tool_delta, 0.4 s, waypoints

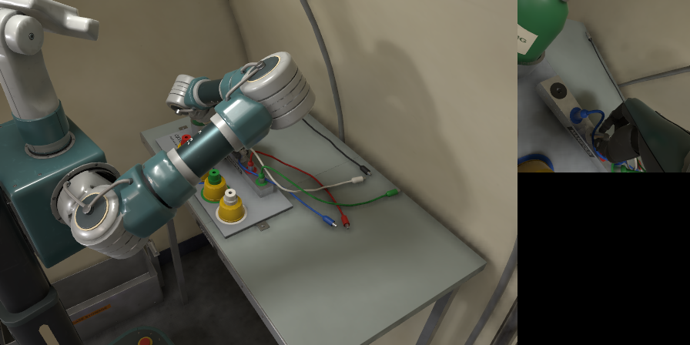R -43 731 882, 23 94 -24, 75 -2 66, 1, tips 16 36 124, 16 59 126, 6 44 63, -10 41 57, -21 38 54. Base. Camera 794, 0 67 74, 100 0 0

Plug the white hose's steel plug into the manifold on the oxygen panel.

R499501501500500500499t502513496i502486495m500500500r500500499l501500500
